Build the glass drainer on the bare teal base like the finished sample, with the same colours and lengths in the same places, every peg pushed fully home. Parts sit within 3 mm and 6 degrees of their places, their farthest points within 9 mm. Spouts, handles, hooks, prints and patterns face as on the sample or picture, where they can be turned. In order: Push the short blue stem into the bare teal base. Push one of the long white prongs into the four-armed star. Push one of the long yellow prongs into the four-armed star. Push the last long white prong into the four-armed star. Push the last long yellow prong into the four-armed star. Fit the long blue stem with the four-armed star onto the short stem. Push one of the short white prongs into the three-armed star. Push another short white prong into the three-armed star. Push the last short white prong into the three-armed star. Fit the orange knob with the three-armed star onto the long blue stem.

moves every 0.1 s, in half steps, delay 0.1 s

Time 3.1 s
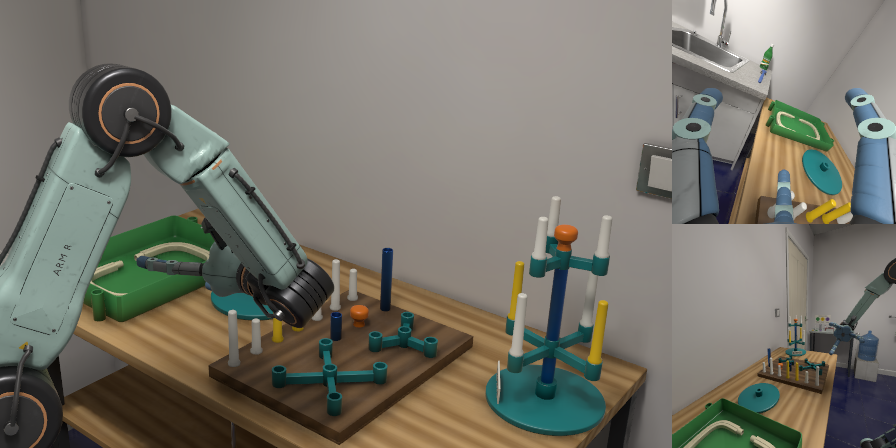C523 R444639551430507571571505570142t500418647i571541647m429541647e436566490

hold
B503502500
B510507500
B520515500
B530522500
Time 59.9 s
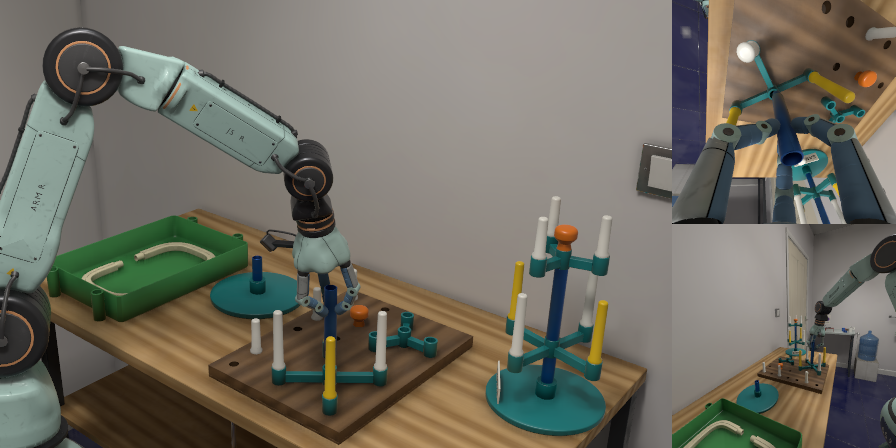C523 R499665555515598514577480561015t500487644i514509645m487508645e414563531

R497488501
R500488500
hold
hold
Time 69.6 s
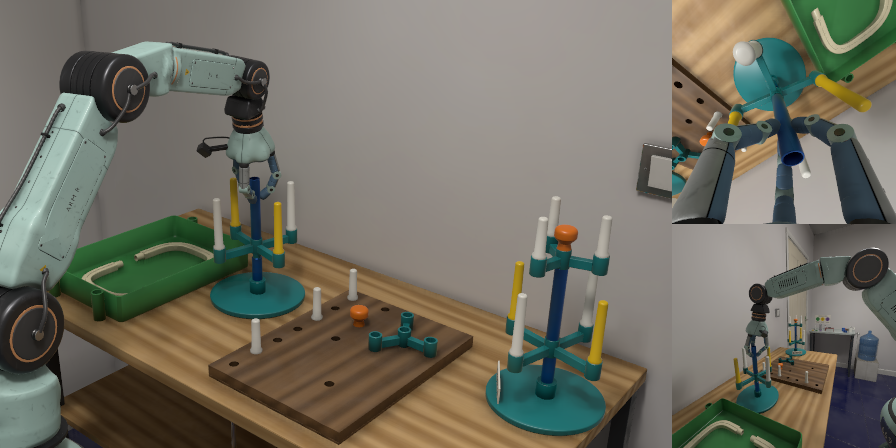C523 R462652646505598517527482595015t500487644i514509645m487508645e413577562

R499522502
R500520500
R500522500
R500522500
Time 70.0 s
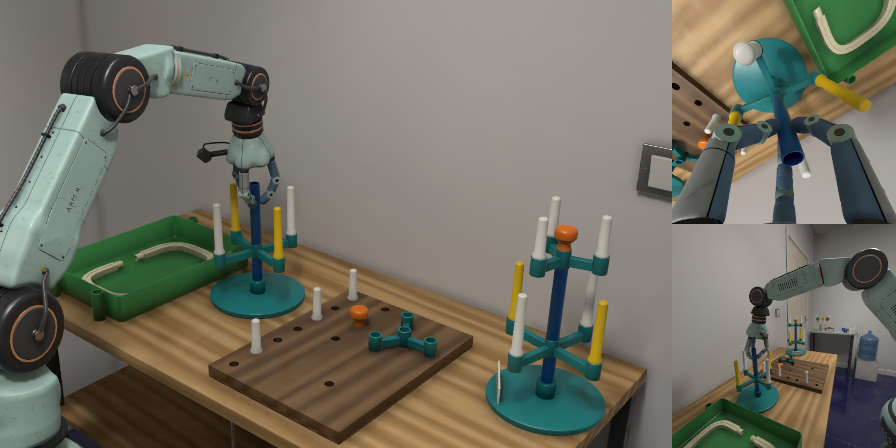C523 R462654646505598517527482595015t500487644i514509645m487509645e413577563

R500526500
R501530503
R501534503
R499538502
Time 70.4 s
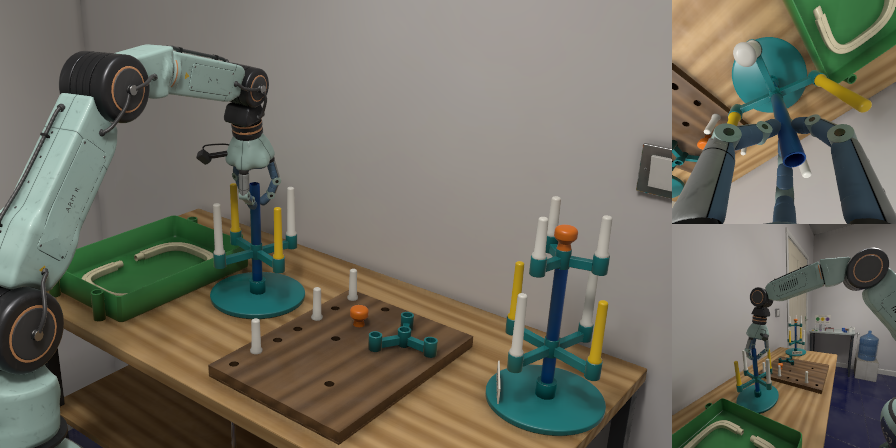C523 R462654646506598518527481594014t500488643i514510645m487509645e413577563

R499542502
R501544503
R503500504497500501500
hold
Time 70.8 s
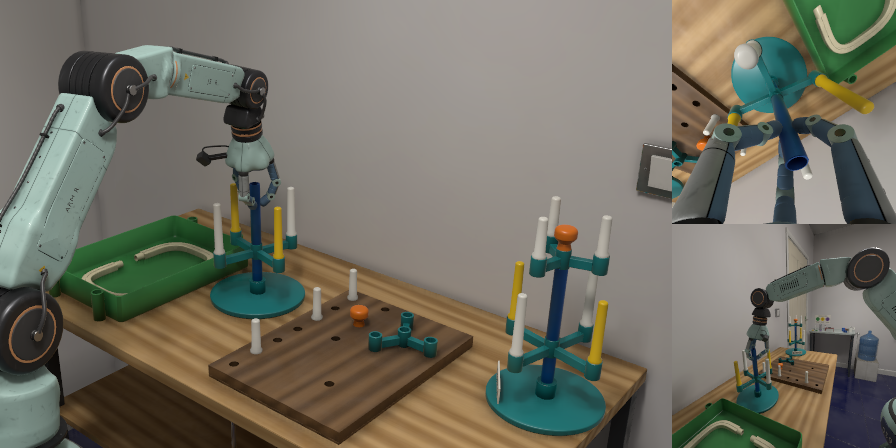C523 R462655646506598518527481594014t500490642i515511645m487510646e413577562

hold
hold
hold
hold
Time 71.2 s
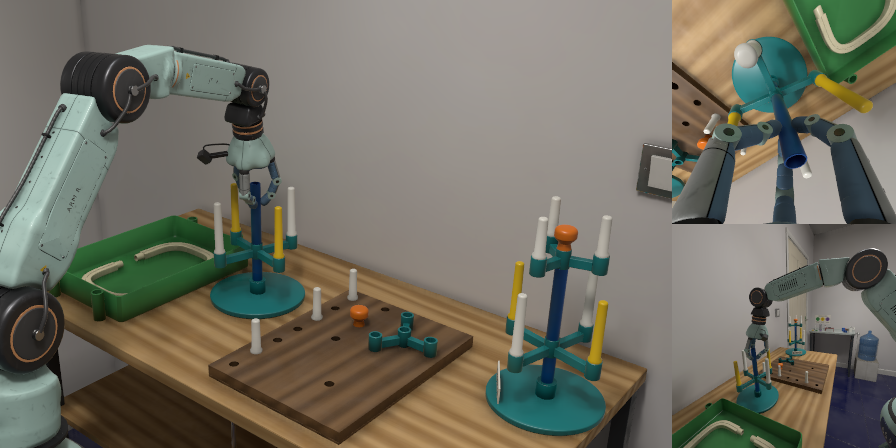C523 R462654646505598517527482595014t500489643i515510646m487509646e413577563

R500504500499500502500t500513493i479488487m521487486
R500502500t500503499i495497498m505497498
Rt500498500i501501500m499501500
R500498500t500496500i503502500m497502500
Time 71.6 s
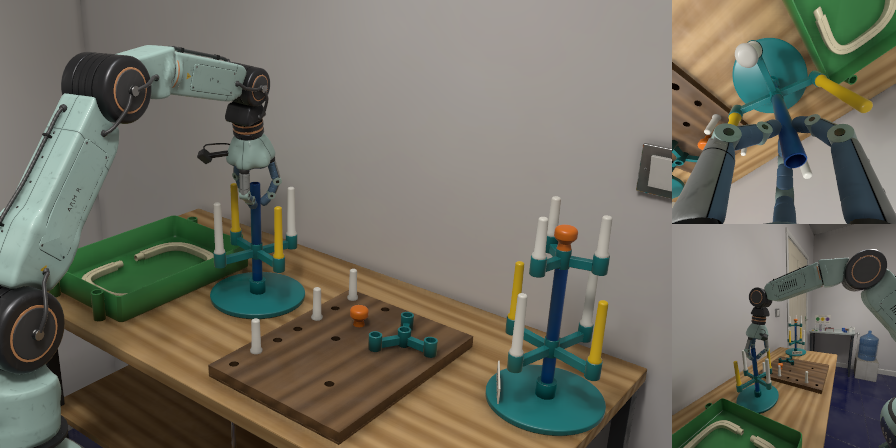C523 R462654646505598517527482595017t500488643i516511646m486510647e413577563

R500480500t500496500i503501500m497501500
R500460500
R504446497498500499500t500498501m497501500
R510442490t500496502i501500500m497501500
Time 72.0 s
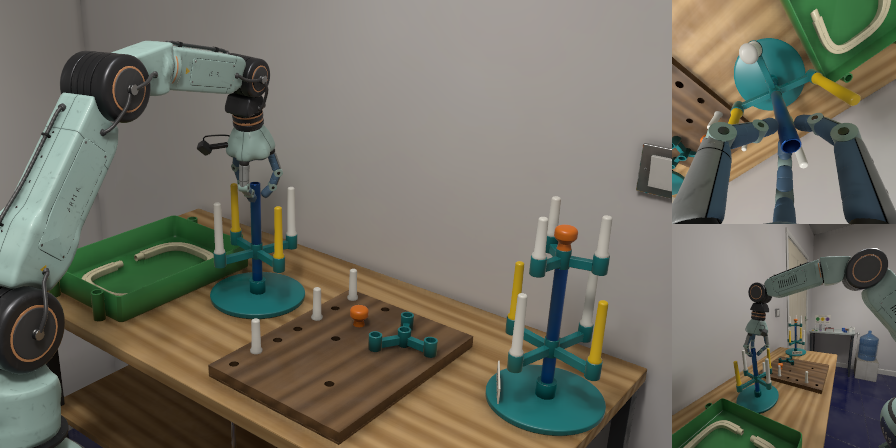C523 R462647646505599517527483595023t500484643i519512646m483511647e413577562

R530450471496500503500t500495502i501500500m497501500
R549464449494500503500i501500500
R564486435492500502500t500497501
R572506428492500502500t500497501
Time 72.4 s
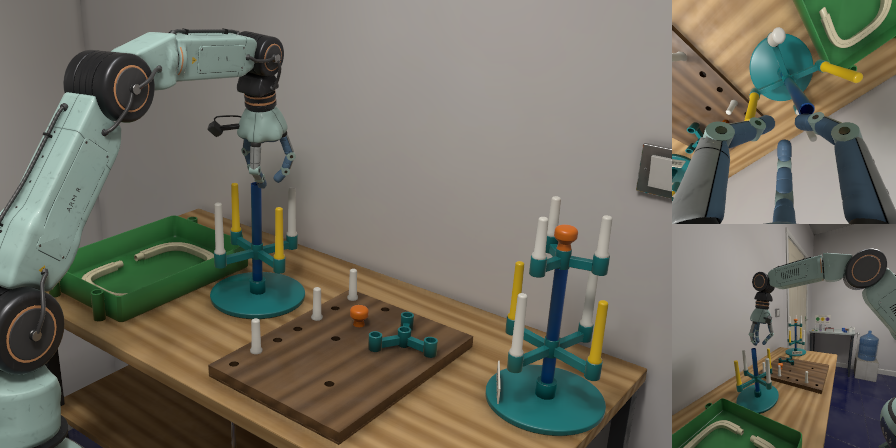C523 R471639636503599513528487595029t500479645i520512646m480512647e416576559

R572530428492500502500i501500500
R565546433490500501500t500498501
R556564440490500501500
R551576448493500501500
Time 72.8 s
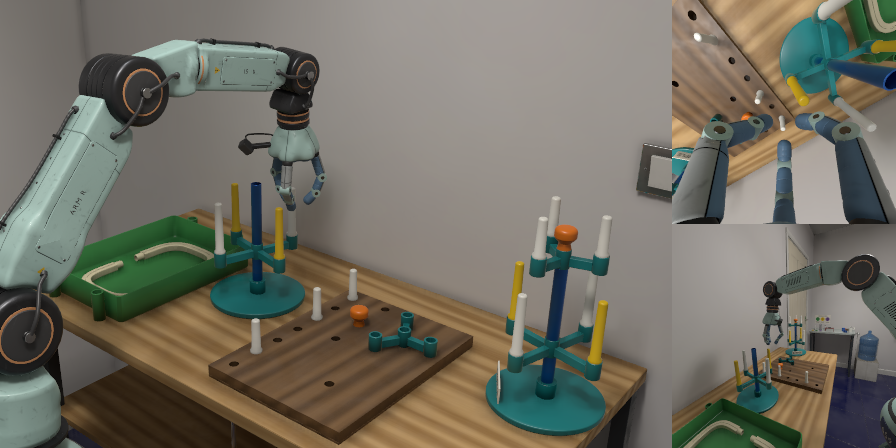C523 R486648621501600507528493596031t500476646i521512646m480512647e423577556

R542590457493500501500
R529594468493502501500
R519600478495502502500
R511592488495500502500
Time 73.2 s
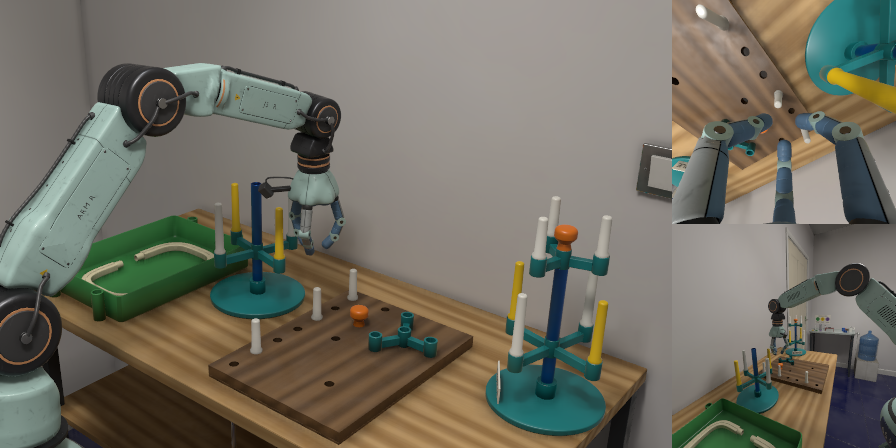C523 R493669614500600502528498596032t500476647i521512646m480512647e429582558

R506572494
R503546499498500499500
R500524500
hold
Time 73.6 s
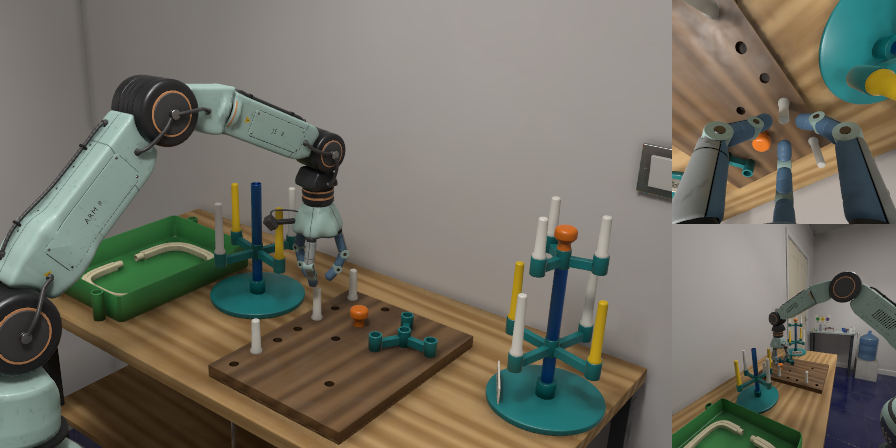C523 R493680613500600500528500596032t500476647i521512646m480512647e432585560

hold
hold
R500518500t500505500i496498500m504497500
R500536500
R499540502t500505500i496498500m504497500
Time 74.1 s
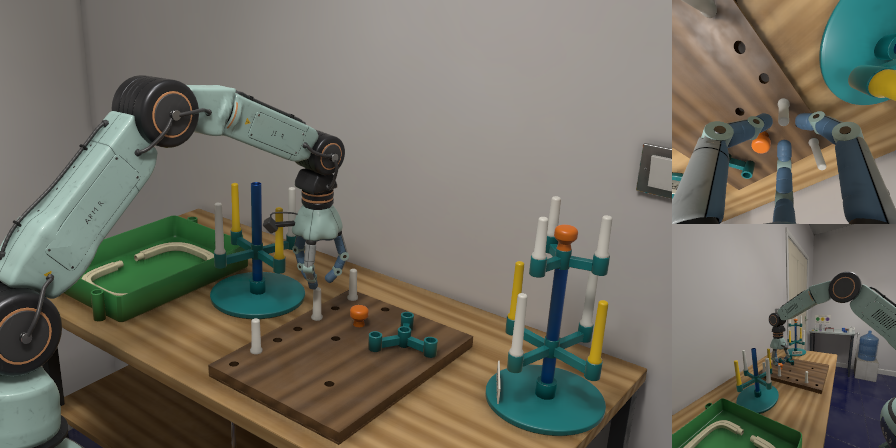C523 R493683613500600500528500596028t500478647i519511647m481511647e432587561

R500534500t500505500i496498500m504497500
R500524500t500505500i496498500m504497500
R500514500t500505500i496498500m504497500
Rt500505500i496497500m505497500
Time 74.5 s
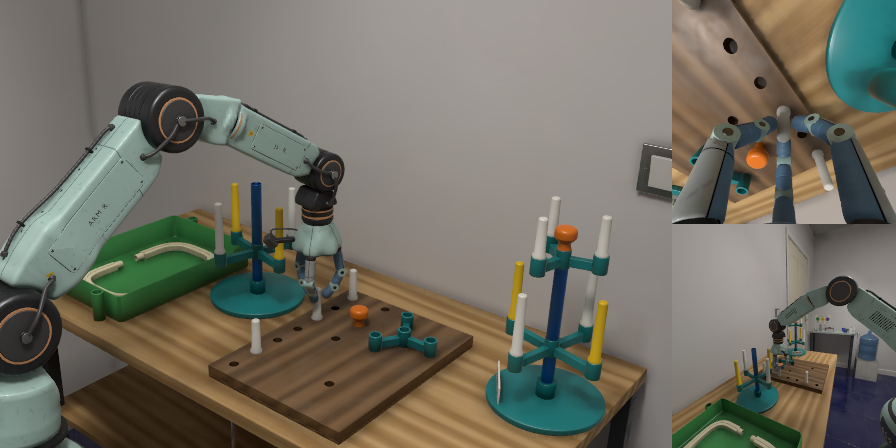C523 R493689613500600500528500596017t500485647i515509647m486508647e433588562

R500502500t500505500i496497500m505498500
Rt500501499i499499499m502499499
Rt500510494i487492492m513492491
R500500500t500519488i475486482m525486481
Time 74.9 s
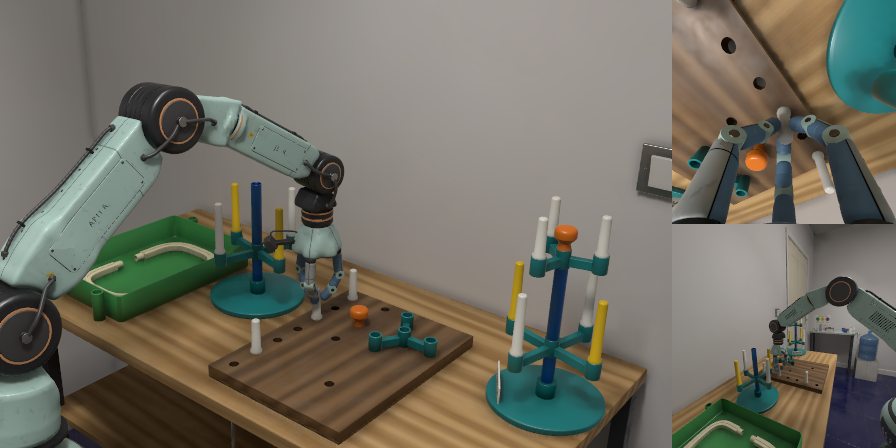C523 R493689613500600500528500596012t500487647i513508647m488507647e433588562

R500484500502500501500t500525484i469483475m531483475
R501466498m529483476
R506450494501500498500
R512440486t500523485
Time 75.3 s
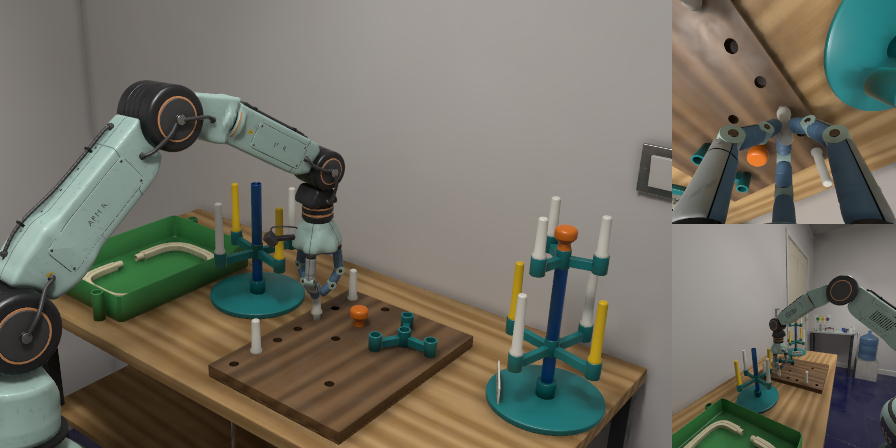C523 R493685613500600501528499596009t500489645i512507646m490506646e432586560

R527440467
R544450449501500498500
R556464435
R562474429501500498500
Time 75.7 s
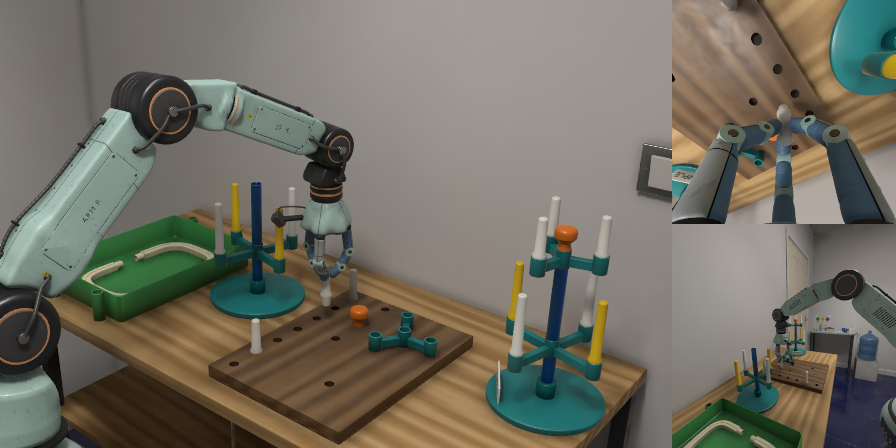C523 R501673604501600502528498596009t500489645i512507646m490506646e433582554

R563488427501500498500
R562498429500500496500
R554506439
R546512450
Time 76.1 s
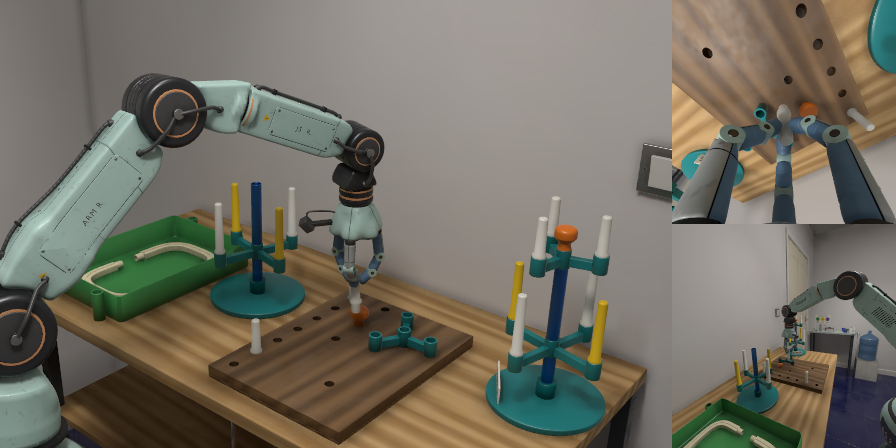C523 R514671589503600503528497596009t500489645i512507646m490506646e439583549

R529520468
R513522484501500498500
R503514495
hold
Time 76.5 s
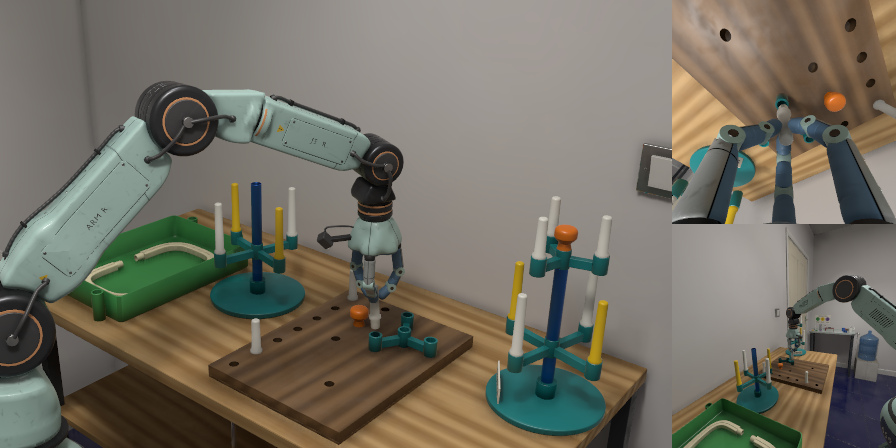C523 R519675583503600503528496596009t500489645i512507646m490506646e442584547

hold
R500502500
R500506500502500501500
R500510500503500504500
R501510498503500504500
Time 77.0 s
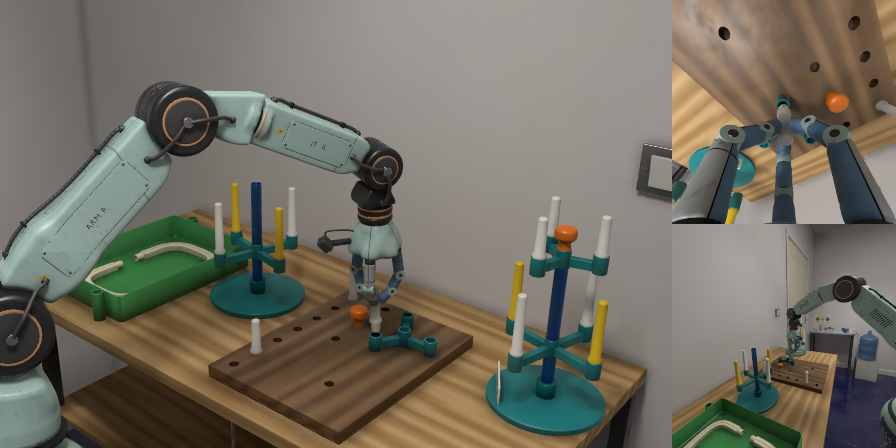C523 R519676583503600504528496596009t500489645i512507646m490506646e442585547

R501512498
R500512500
R499512502
R500510500
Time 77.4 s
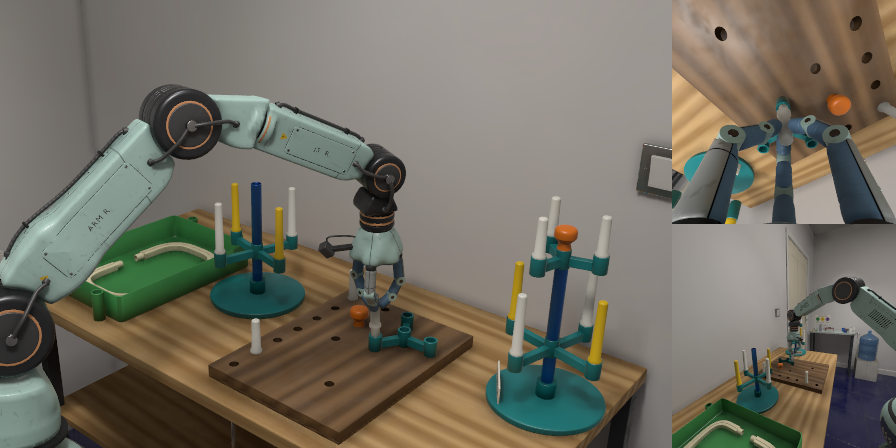C523 R520678583502600504528495596009t500489645i512507646m490506646e443586547

R498512499
R498514499
R500514500
R500518500
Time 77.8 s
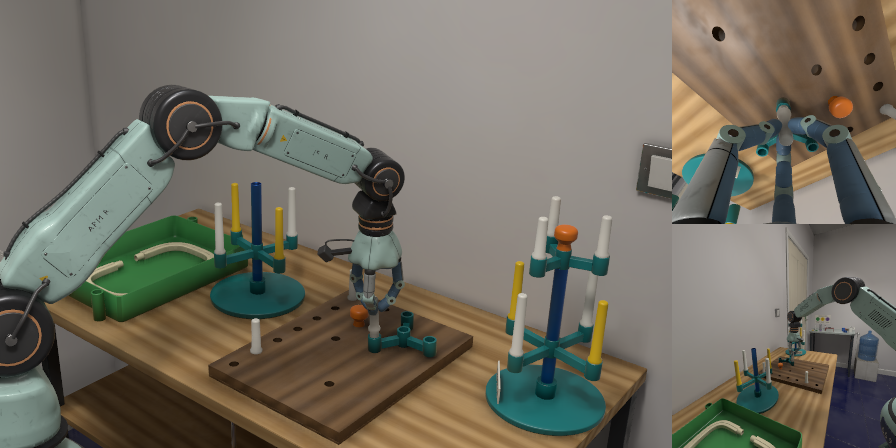C523 R519680582502600505528495596008t500489645i512507646m490506646e443586548

R498520499
R498520499
R500518500
R500520500
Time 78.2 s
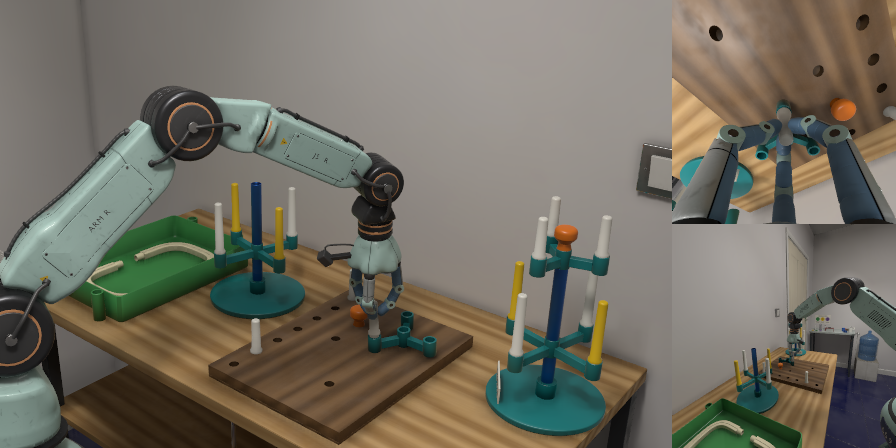C523 R519682582502600505528495596008t500489645i512507646m490506645e444587548

R500520500
R498520499
R498526499
R498530499
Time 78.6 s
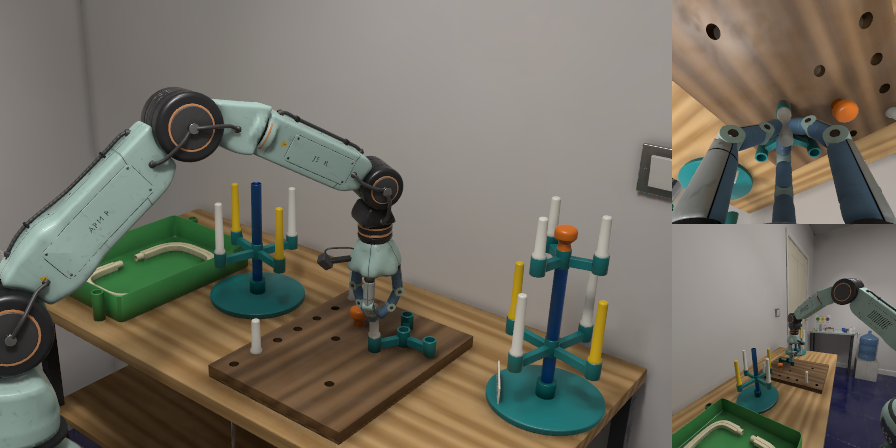C523 R519683582503600505528495596008t500490645i512507645m489506645e444587548

R500534500
R502502501499500502500
hold
hold
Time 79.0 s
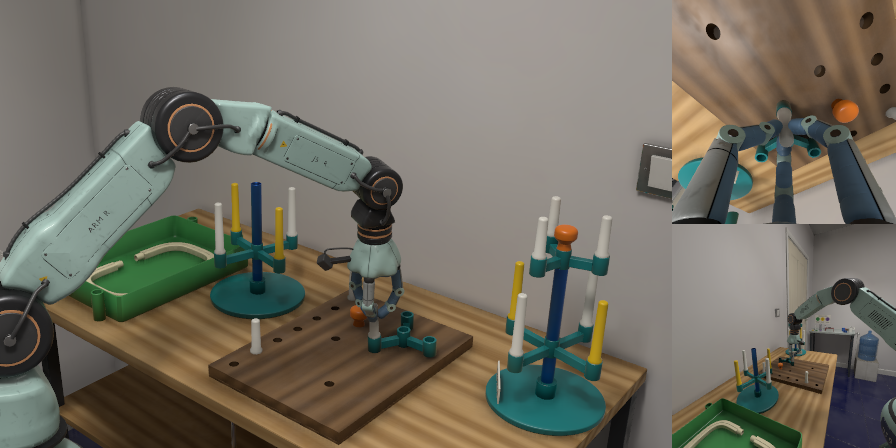C523 R519683582502600505528495596008t500489645i512507645m489506645e444587548

hold
hold
hold
R497502501t500513493i482489489m518490489
Rt500501499i498499499m502499499
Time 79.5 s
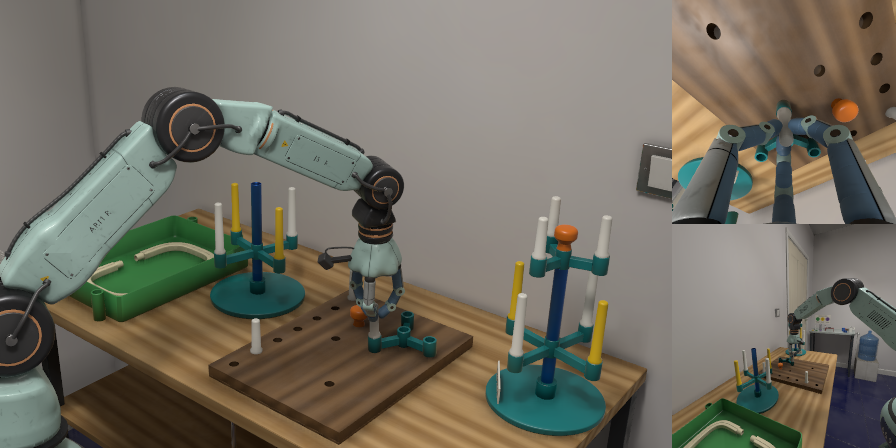C523 R519683582502600505528495596009t500489645i512508645m489506645e444587548

R500500500t500498500i501501500m499501500
R500496500t500496500i503502500m497502500
R500482500t500491500i507504500m493504500
R498466499t500489500i509504500m491505500
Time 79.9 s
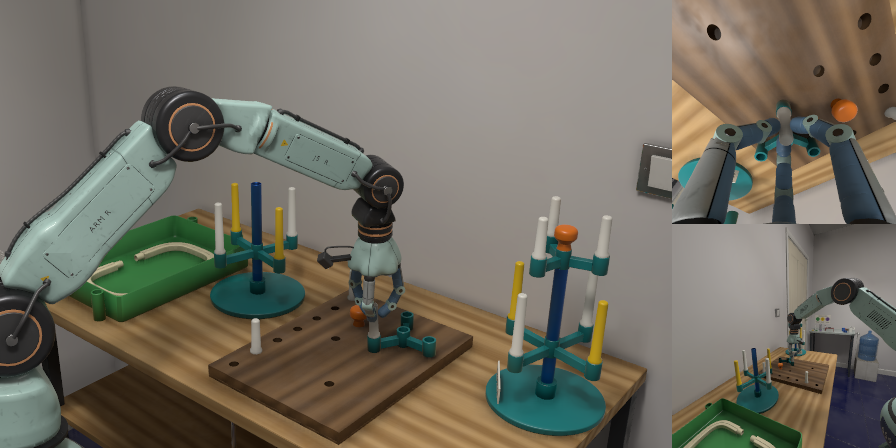C523 R519681582502600505528495596017t500484645i515510646m486508646e443586548

R488456498t500492501i506503501m493504501
R473452499499502502500
R445458500499504502500
R421466498500506500500
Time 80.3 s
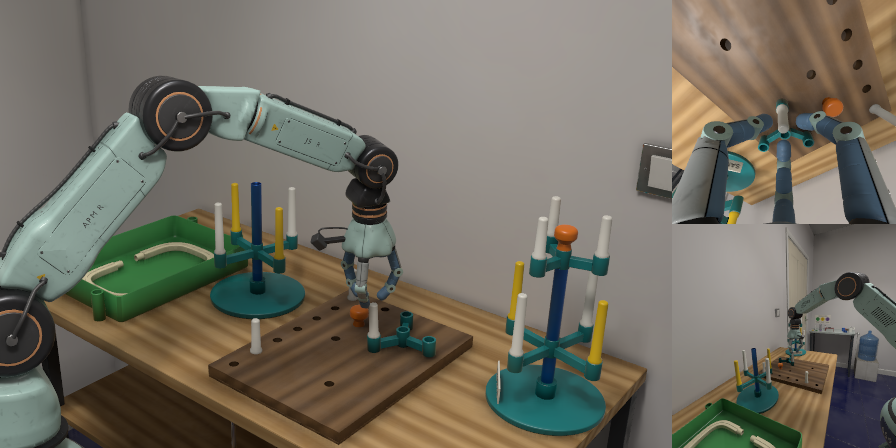C523 R513672582502600504529495595032t500476646i521512647m479512646e437580546

R406476496500506500500
R401484498498506499500
R401494498498506499500
R399502497500506500500
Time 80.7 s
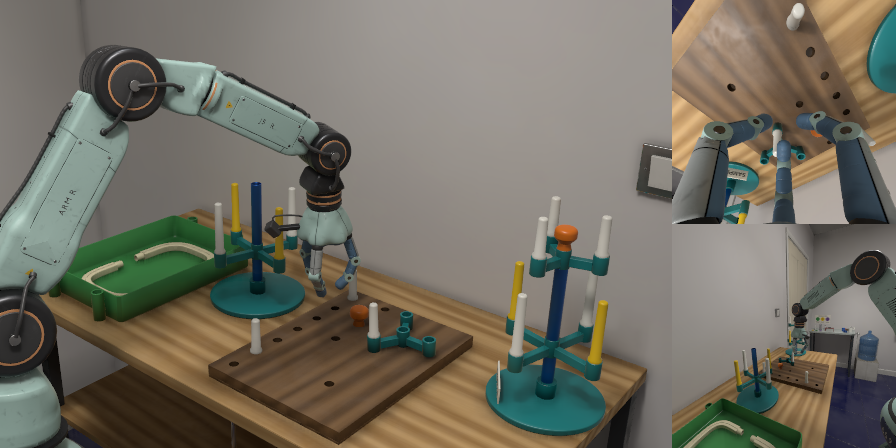C523 R492668582504600504534495594032t500476646i521512647m479512647e420568542

R403510497499506502500
R405518498499508502500
R416530499
R431538496500504500500
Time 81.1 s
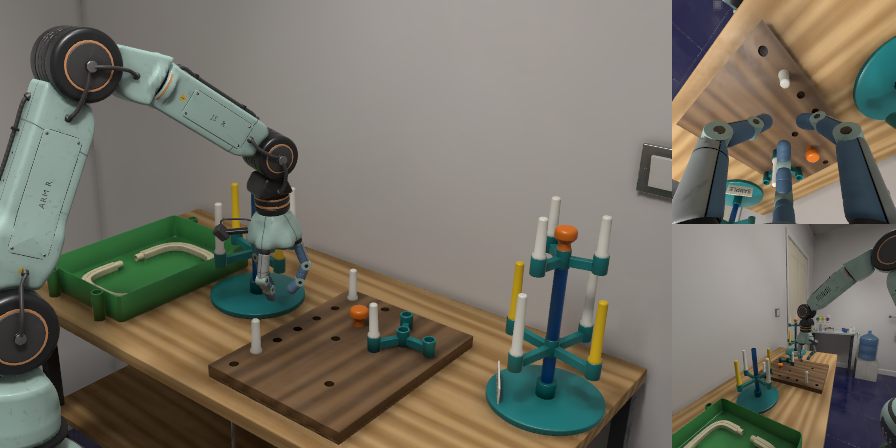C523 R472672581504600504538495592032t500476646i521512647m479512647e408563538

R460540498
R482534499499502502500
R496520500
hold
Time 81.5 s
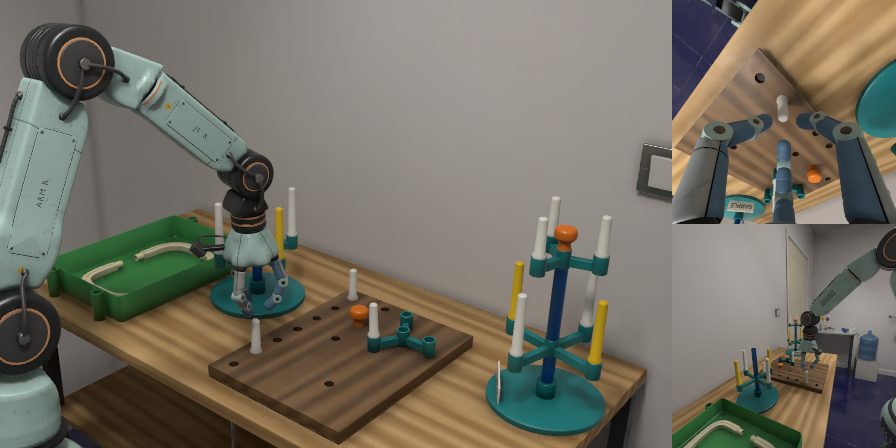C523 R466679581504600503540496592032t500476646i521512647m479512647e407563539

hold
hold
R502520501t500504500i496497500m504498500
R501540503501500498500
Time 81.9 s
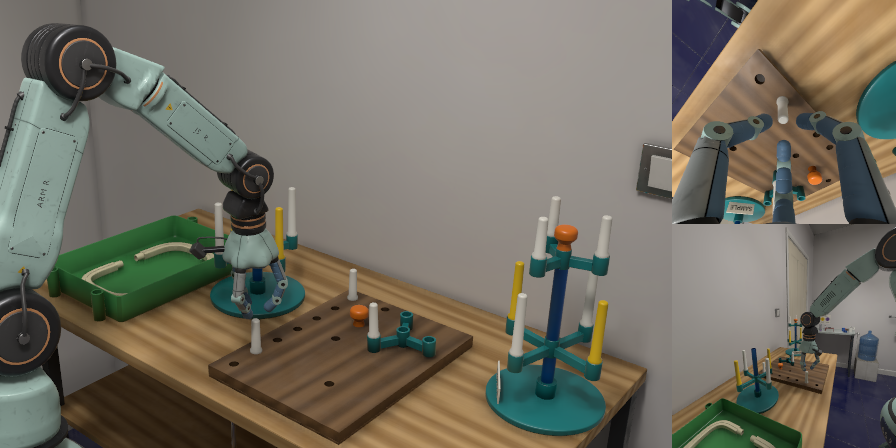C523 R466681581504600503540496592031t500477646i521512647m479512647e408563540

R499542502t500504500i496497500m504498500
R500536500t500504500i495497500m504497500
R500526500t500504500i495498500m504497500
R500516500t500504500i495498500m504497500
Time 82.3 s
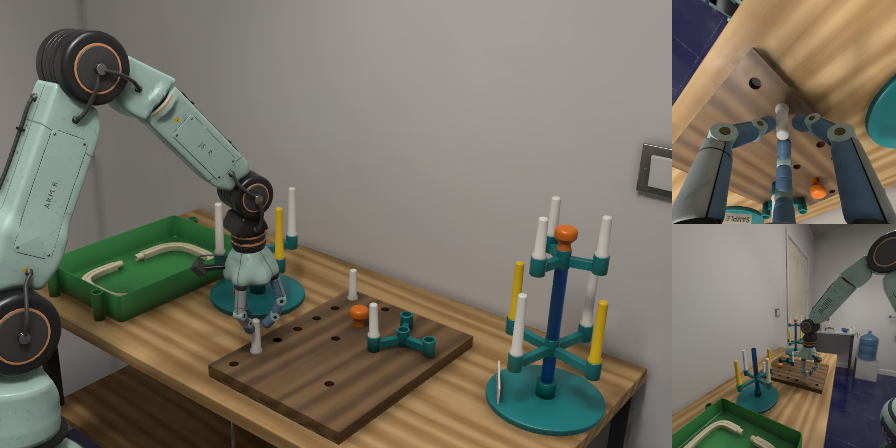C523 R466689581504600503540495592019t500483646i515509647m484509647e412565543

Rt500504501i495497500m505498500
R500502500t500504501i495497500m505498500
Rt500505500i495497500m505498500
Rt500505497i492496496m508496496
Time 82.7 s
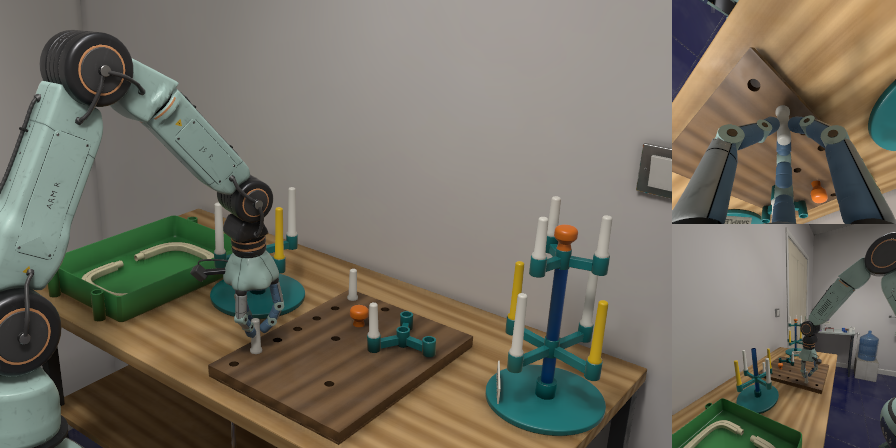C523 R466689581504600504540495592012t500486648i512507648m487507648e412566543

R500498500t500515491i481489486m520488486
R500484500t500523484i471483475m530483475
R500464500t500525483i469482473m531482473
R504438500500502500500i470483475m530483475
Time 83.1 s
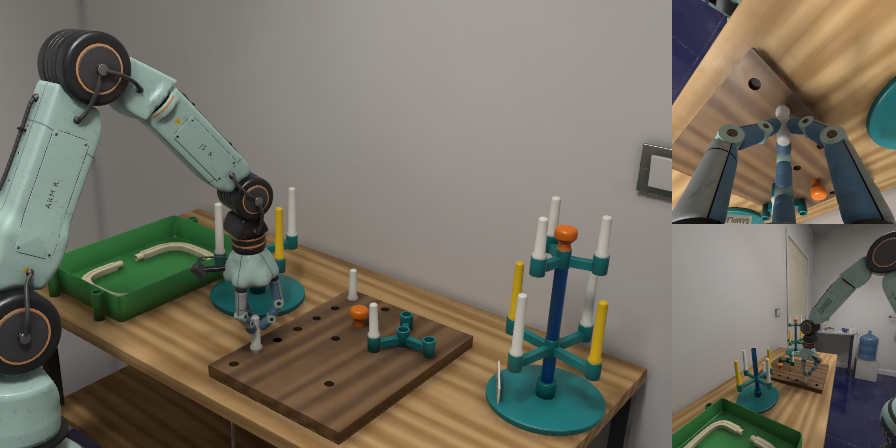C523 R466686581504600504540495592009t500488646i510506646m489506646e410564542

R516422500t500523485
R538420498499502502500m530482475
R559424496
R577438497499502502500
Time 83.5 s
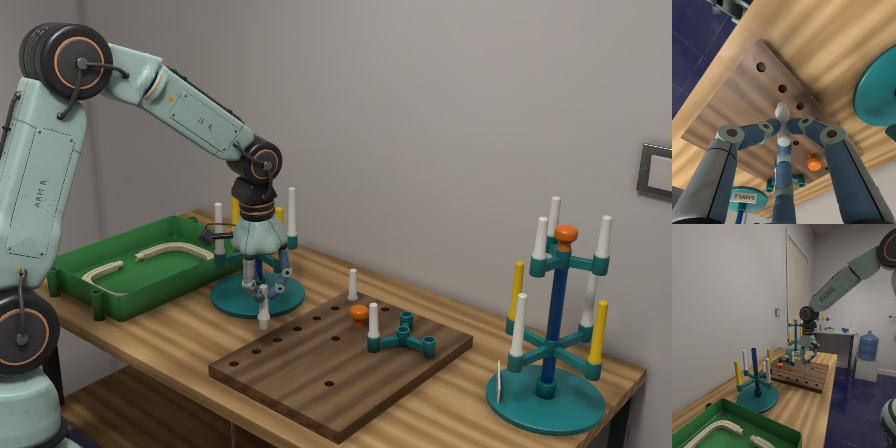C523 R473669581504600503541495591009t500488645i510506646m489506646e408562538

R586452497502502501500
R593464497502504501500
R598472497
R600480496500502500500
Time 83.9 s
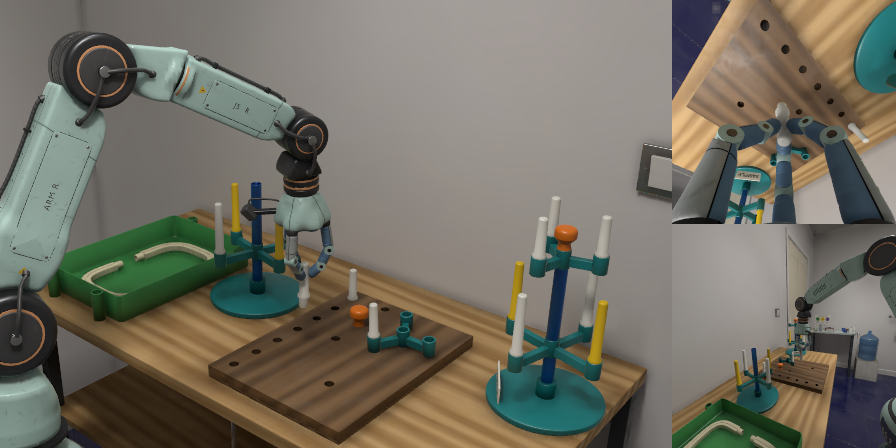C523 R493660580502600504543495590009t500488645i510506646m489506646e419567540

R600486496500504500500
R600496496502504501500
R600502496
R600508496500502500500
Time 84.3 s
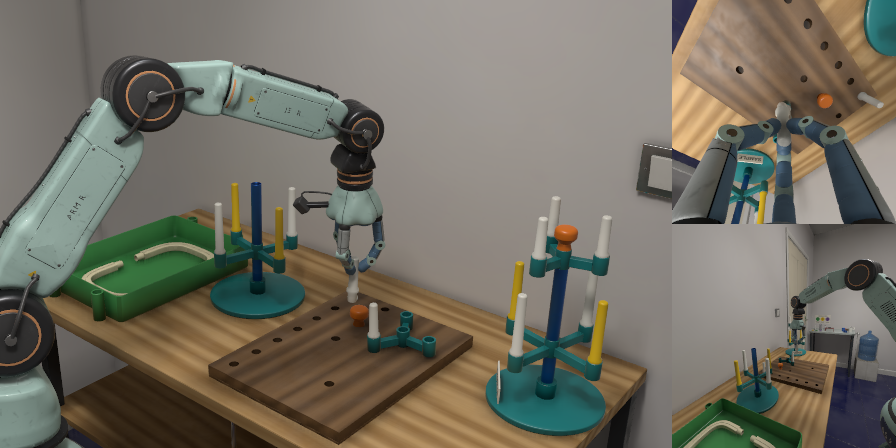C523 R515658579501600505545495589009t500488645i510506646m489506646e436578543

R600514496500504500500
R598524497
R593532497503502499500
R579544498503502499500
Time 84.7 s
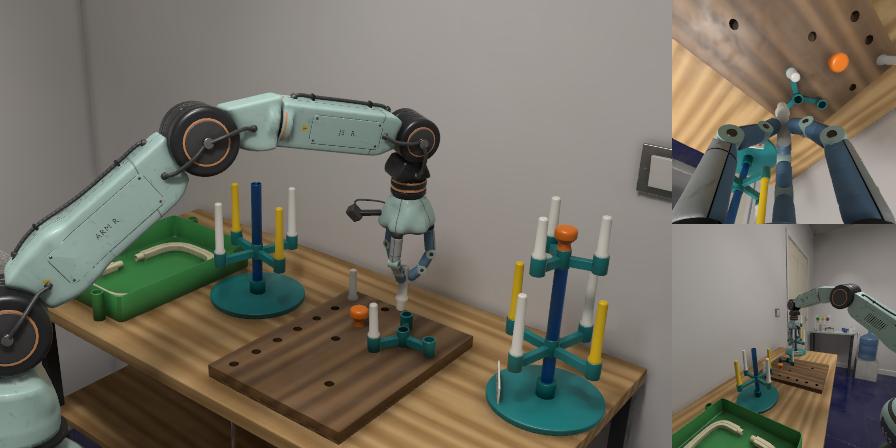C523 R536663578500600505547496588009t500488645i510506646m489506646e454596545

R563554498502502501500
R534550500
R513538501501502498500
R502518501
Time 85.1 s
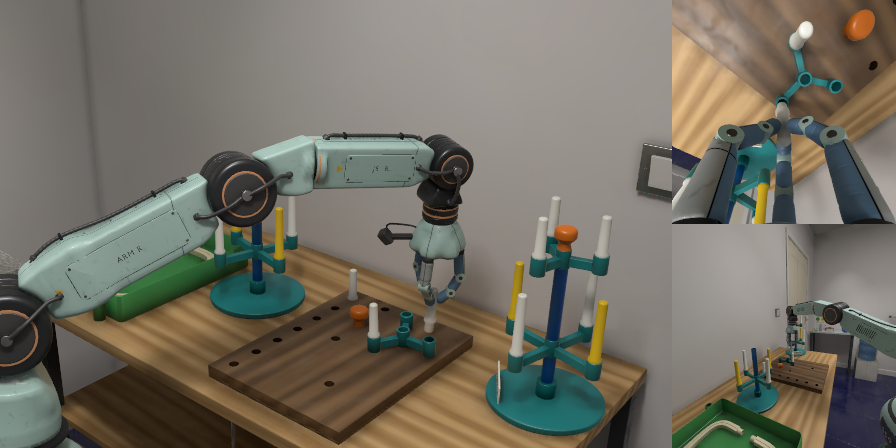C523 R545674578499600506548495588009t500488645i510506646m489506646e463610544

hold
hold
R500500500t500523486i470484475m530481474
R500506500501500498500
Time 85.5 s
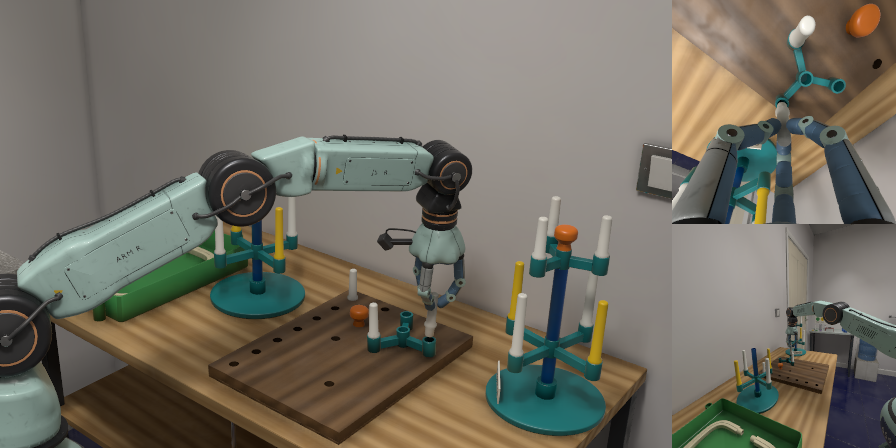C523 R545674578500600506548495587009t500488645i510506646m489506646e463610545

R499510502502500496500
R499510502505500496500
R499510502
R500512500
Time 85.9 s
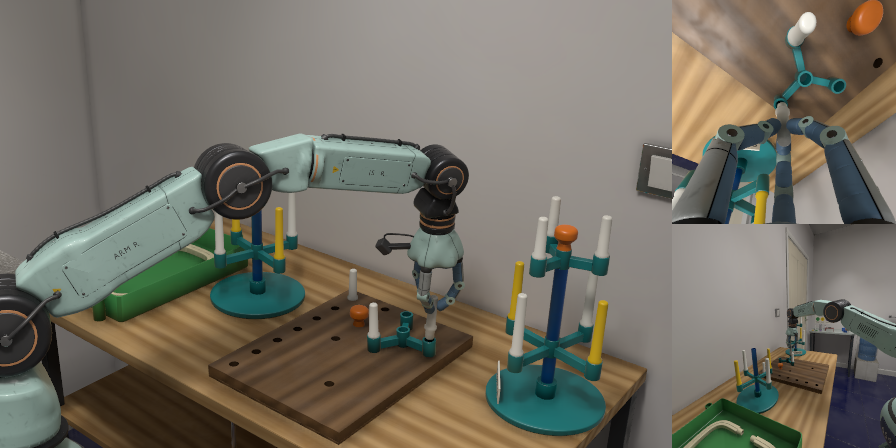C523 R545676578502600508548492587009t500488646i510506646m489506646e461607544

R500512500
R501512498
R501512498
R502518501
